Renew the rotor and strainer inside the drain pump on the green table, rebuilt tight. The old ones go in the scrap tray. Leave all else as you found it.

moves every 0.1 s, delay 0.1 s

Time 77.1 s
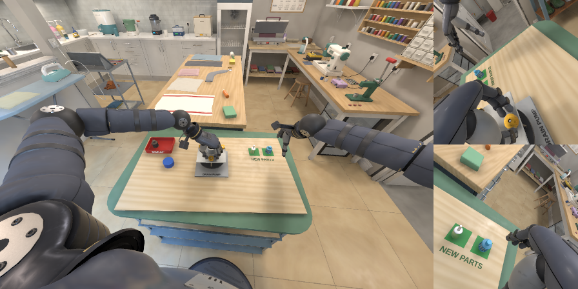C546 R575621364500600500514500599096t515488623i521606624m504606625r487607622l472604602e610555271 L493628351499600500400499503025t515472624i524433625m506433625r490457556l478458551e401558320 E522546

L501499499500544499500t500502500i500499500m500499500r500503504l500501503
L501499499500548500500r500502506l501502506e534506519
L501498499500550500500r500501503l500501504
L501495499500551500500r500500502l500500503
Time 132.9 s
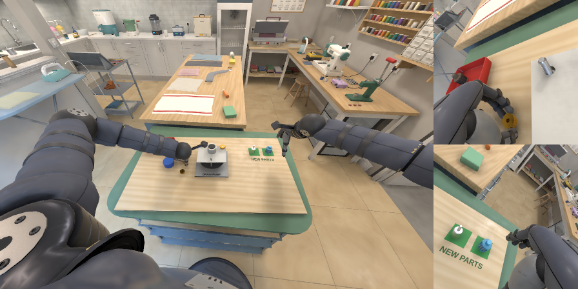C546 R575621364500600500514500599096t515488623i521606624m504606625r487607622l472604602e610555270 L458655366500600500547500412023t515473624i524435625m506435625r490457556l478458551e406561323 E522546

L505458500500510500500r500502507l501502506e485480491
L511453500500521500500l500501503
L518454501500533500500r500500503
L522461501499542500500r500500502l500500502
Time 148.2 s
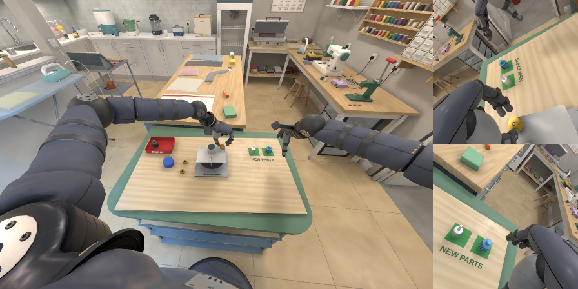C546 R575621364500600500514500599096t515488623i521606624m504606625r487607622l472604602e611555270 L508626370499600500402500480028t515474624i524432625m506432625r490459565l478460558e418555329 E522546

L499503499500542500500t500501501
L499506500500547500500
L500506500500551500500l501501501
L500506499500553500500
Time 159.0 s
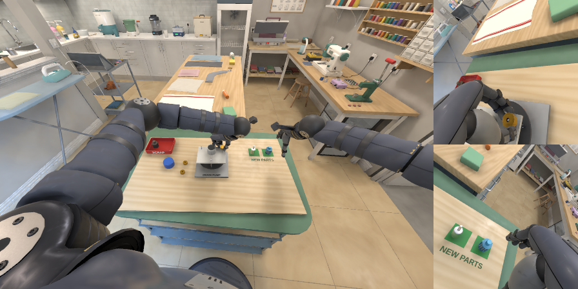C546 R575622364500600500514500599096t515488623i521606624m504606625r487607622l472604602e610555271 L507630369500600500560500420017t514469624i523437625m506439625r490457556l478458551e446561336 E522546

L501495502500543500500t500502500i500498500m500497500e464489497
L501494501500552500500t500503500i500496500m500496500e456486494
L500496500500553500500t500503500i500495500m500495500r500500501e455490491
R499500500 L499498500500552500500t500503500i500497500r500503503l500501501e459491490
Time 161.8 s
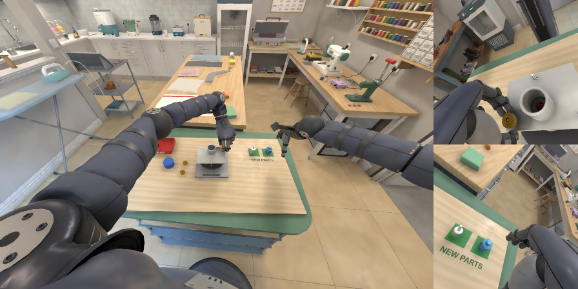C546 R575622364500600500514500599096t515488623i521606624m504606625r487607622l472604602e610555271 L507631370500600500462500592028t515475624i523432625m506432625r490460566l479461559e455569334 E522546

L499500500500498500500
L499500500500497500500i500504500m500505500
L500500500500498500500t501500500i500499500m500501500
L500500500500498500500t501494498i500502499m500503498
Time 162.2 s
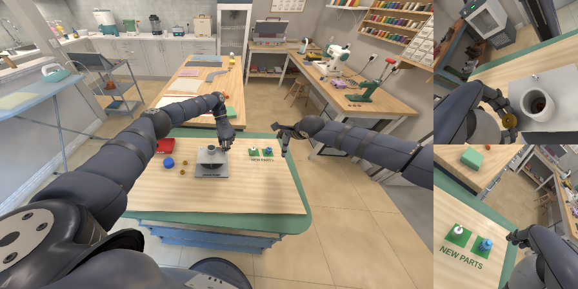C546 R575622364500600500514500599096t515488623i521606624m504606625r487607622l472604602e610555271 L507631370500600500459500591020t515471624i523436625m506437626r490460566l479461559e454569334 E522546

L500500500500497500500t501486496i499506498m500506497r500500497l500500497
L499500500500491500500t501490497i499505499m500504498l501500497
L499499499500480500500t501490497m500504498r500500497e472497500
L499499499500467500500t502488497i499505499m499506498r500500497l501499498
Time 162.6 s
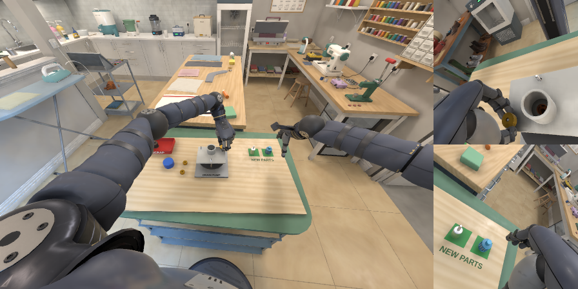C546 R575622364500600500514500599096t515488623i521606624m504606625r487607622l472604602e610555270 L507631370500600500445500583017t514469624i523436625m506438624r490460563l479461557e447568334 E522546

L499499499500455500500t503485495i499506498l501499498
L499499499500448500500t503483494i499508497m499508497r500500497l500500498
L500499499501447499500t504480493i499509497m500508496r500500497l500500498e447491488
L500499499501451499500t504479493i499511497m500510496l500500498e458481489
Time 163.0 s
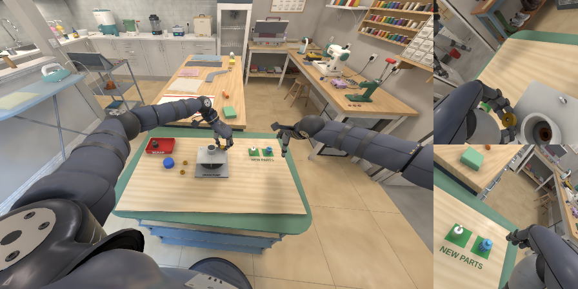C546 R575622364500600500514500599096t515488623i521606624m504606625r487607622l472604602e610555270 L507631370499600500406499535016t514468623i523436625m505438624r491460560l479460554e430568332 E522546

L500499499500459499500t504478492i499512496m500510496r500499497l500499498
L501499499500465499500l500499498
L501499499500468500500i498512496e491479498
L501499499500470500500r499499499l500499499
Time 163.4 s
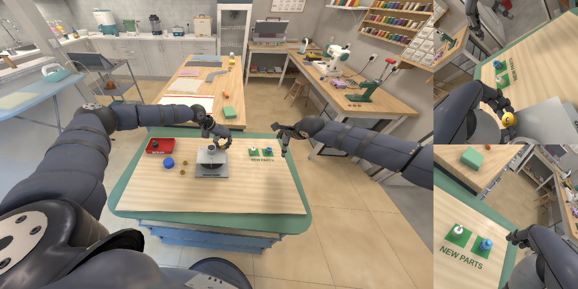C546 R575622364500600500514500599096t515488623i521606624m504606625r487607622l472604602e610555270 L507631370500600500405499470015t514468623i524437625m506439624r491459557l479459552e417558329 E522546

L501499498500472500500
L501499498501472500500e501491501
L501499499501471500500t505478492r500498499
L502499499500467500500
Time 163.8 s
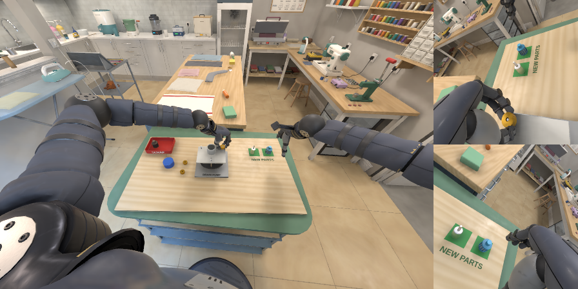C546 R575621364500600500514500599096t515488623i521606624m504606625r487607622l472604602e610555270 L507630369500600500422500437015t514468623i524437625m506439624r490458556l478458551e417554329 E522546

L502499499500461500500e513507505
L502499499501456500500
L503499500501451501500e533506511
L503498500500447501500
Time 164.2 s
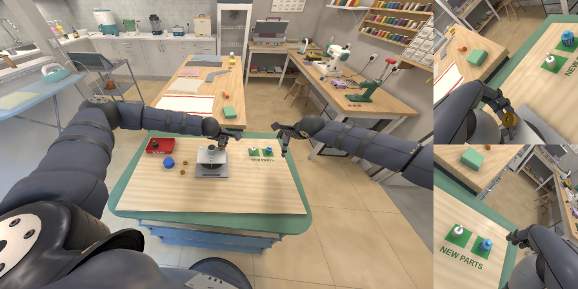C546 R575622364500600500514500599096t515488623i521606624m504606625r487607622l472604602e611555270 L507631369501600499472500404015t514467623i524437625m506439624r490457556l478458551e422558331 E522546

L502498500500445501500
L502499501501448501500e545510507
L502498501501457501500
L502498501500469501500
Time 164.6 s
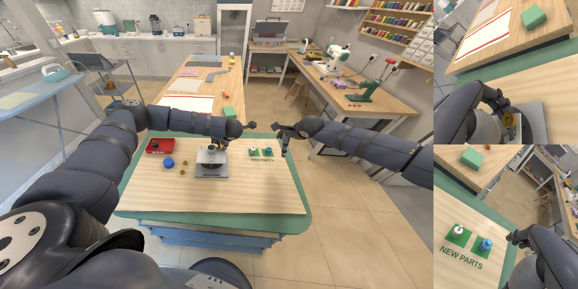C546 R575622364500600500514500599096t515488623i521606624m504606625r487607622l472604602e610555271 L507631369501600500553499415015t514468623i524437625m506439624r490457556l478458551e443563335 E522546

L501498501500484501500
hold
hold
L501498501500503500500t505481494i498511497m500508497
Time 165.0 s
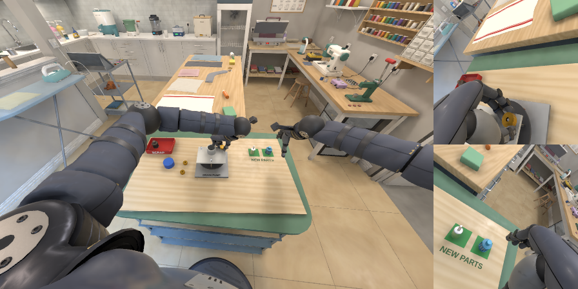C546 R575622364500600500514500599096t515488623i521606624m504606625r487607622l472604602e610555271 L507631369500600500565500424015t514468623i524437625m506439624r490457556l478458551e447564335 E522546

L501497501500510500500t502492498i499504499m500503499
L500496502501527500500t500501500i500499500m500499500e480488500
L501495502501543500500t499502500i500498500m500498500e463486497
L501493501500551500500t499502500i500497500m500497500e457487494
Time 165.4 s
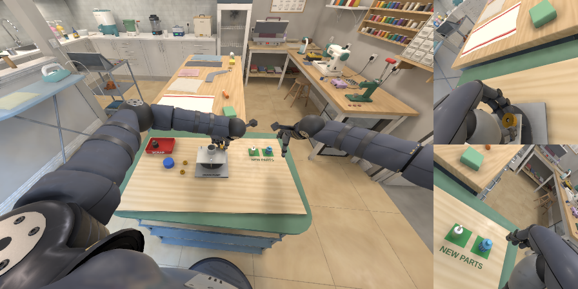C546 R575622364500600500514500599096t515488623i521606624m504606625r487607622l472604602e610555271 L507630370500600500532500405019t515471624i524436625m505437625r490457556l478458551e438561335 E522546

L500495500500553500500t500502500i500496500m500497500e456489491
L499498500500553500500i500499500e458491489
L499500501500551500500t500502500m500498500
L500498501500544499500t500502500i500499500m500498500r500501502l500501501e476488492
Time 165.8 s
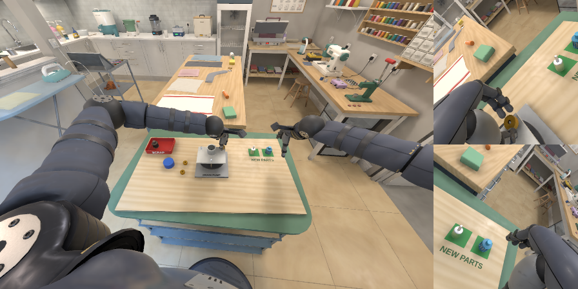C546 R575622364500600500514500599096t515488623i521606624m504606625r487607622l472604602e610555271 L508629370499600499456499410024t514472624i524433625m505434625r490457556l478458551e421557331 E522546

L500496500500538499500t500502500r500502506l500502505
R500500500 L500495500500535500500m501498500r500502504l500502504
L500497501500532500500t501501500r500502506
L500498501500529499500r500501505l501501503
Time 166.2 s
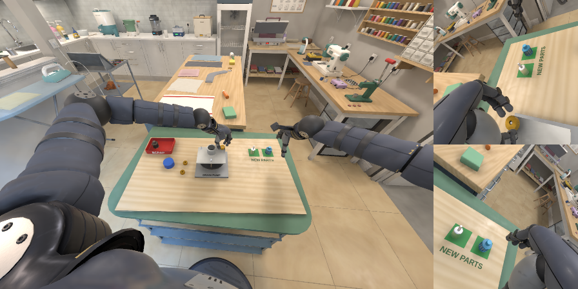C546 R575622364500600500514500599096t515488623i521606624m504606625r487607622l472604602e610555271 L508627370499600500416499446027t514474624i524432625m506432625r490459561l478461555e417552329 E522546

L500500500500529500500l501501503
R500500500 L500501500501531500500e503523501
R501500499 L502501499500535500500r500500501l500500502e507535501
L501501498500538500500r500500501e514537502
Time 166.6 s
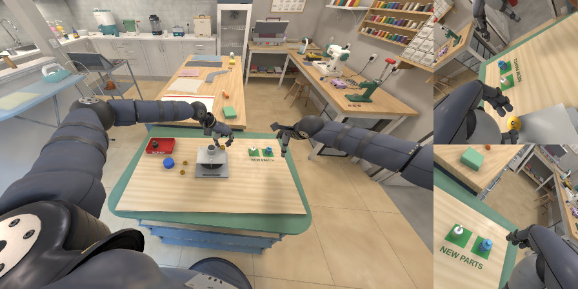C546 R575622364500600500514500599096t515488623i521606624m504606625r487607622l472604602e610555271 L508627370499600500402499483028t515474624i524432625m506431625r490460565l479462558e418557329 E522546

L499503499500542500500
L498506500500548500500
L499506500500551500500
L500505500500552500500
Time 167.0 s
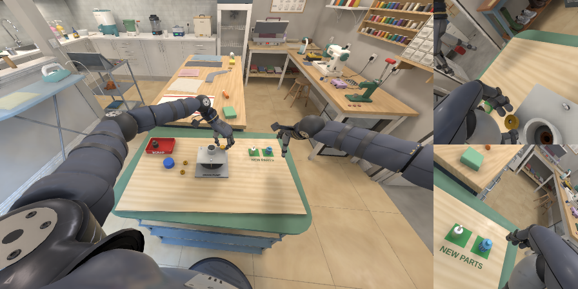C546 R575622364500600500514500599096t515488623i521606624m504606625r487607622l472604602e611555270 L507629370500600500412500548028t515474624i524432625m506431625r490460566l478461559e428569331 E522546

L501504500500547500500
L501503499501539501500e550493504
L499502500501525501500
L499499501501511501500
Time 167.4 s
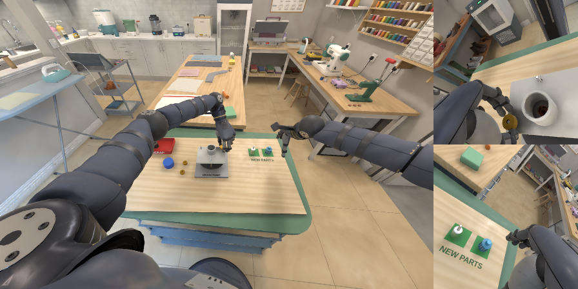C546 R575622364500600500514500599096t515488623i521606624m504606625r487607622l472604602e610555271 L507631369501600499460501592028t515474624i524432625m506431625r490460566l478461559e453569334 E522546

hold
hold
hold
hold
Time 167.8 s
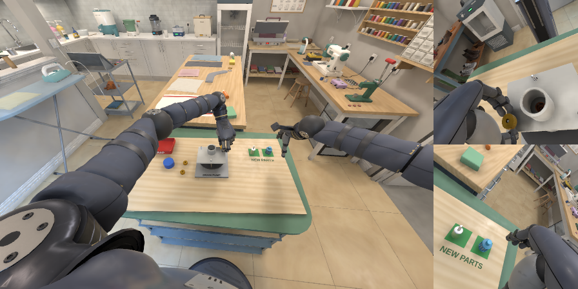C546 R575622364500600500514500599096t515488623i521606624m504606625r487607622l472604602e611555270 L508631370500600500463500593028t515474624i524432625m506431625r490460566l478461559e455569334 E522546

L500500500500499500500t500496500i500504500m500505500
L499500501500498500500
L498500501500497500500
L499500500500497500500t500497500i500504500m500503500
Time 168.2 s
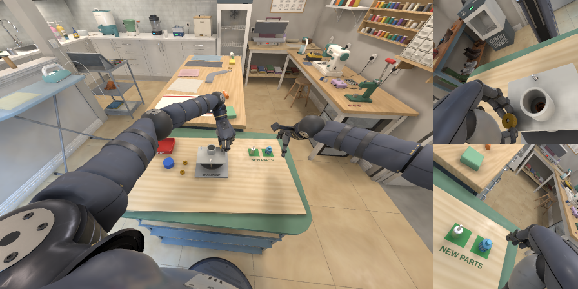C546 R575622364500600500514500599096t515488623i521606624m504606625r487607622l472604602e610555271 L507631370500600500460500592020t515471624i524436625m506436625r490460566l478461559e454569334 E522546

L500500500500497500500i499500500m500501500
L500500500500495500500t501490497i499504499m500505498r500500498l500499498
L500500500500485500500t501486496i499505498m499507497r500500497l501499497
L500500500500472500500t501485495i499507498m499508497e464500499
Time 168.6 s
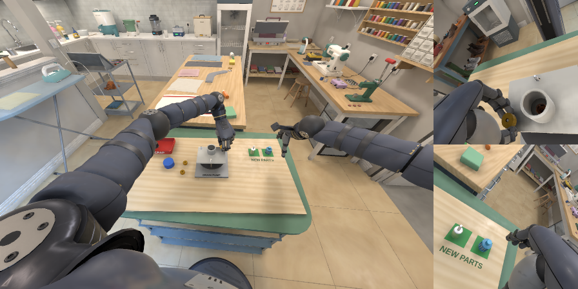C546 R575622364500600500514500599096t515488623i521606624m504606625r487607622l472604602e610555271 L507631370500600500453500589017t515469624i524437625m507437625r490460565l478461558e452569334 E522546

L499500500501459500500t501485495r500500497l501499498
L499499500501450500500t501484495i499508498m500508497r500500497l500500498
L500499500500447499500t501483494i499509497m500509496l500500498e444494488
L500499500500448499500t502480493i498511497m500511496r500500497l500500498e454484489
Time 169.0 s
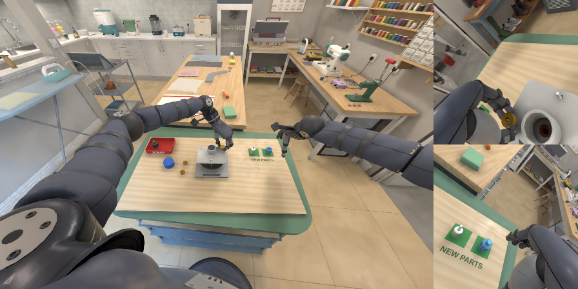C546 R575622364500600500514500599096t515488623i521606624m504606625r487607622l472604602e611555271 L507631370499600500406499533016t515468623i524437625m506438625r490460561l479460555e427568331 E522546

L500499500500456499500t502478492i498511496m500512495l500499498e469475493
L500499500501465499500r500499497l500499498e483469497
R500500501 L500499500500469500500i498511496l500499498e492468499
L499499500500470500500
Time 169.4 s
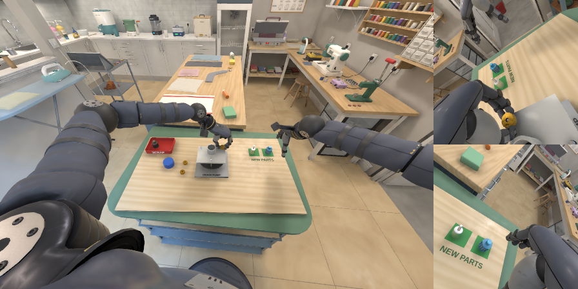C546 R575622364500600500514500599096t515488623i521606624m504606625r487607622l472604602e610555271 L507630370499600500402499482015t515468624i524438625m507438625r490459558l479459553e419560330 E522546

L499499500500472499500t503477492r499499498l500499499
L500499500500472499500
L500499499500472500500
L500499499500471500500t503478492r500498499
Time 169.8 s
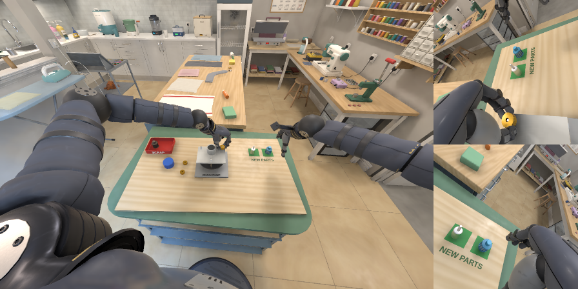C546 R575622364500600500514500599096t515488623i521606624m504606625r487607622l472604602e610555271 L507631369500600500418500443015t515468624i524438625m507438625r490458556l478458551e418551329 E522546

L500499500500465500500t502479493
L500498500500459500500
L501499500500454500500t502480493i498510497m499511496
R500500499 L501499500500449500500e535506511
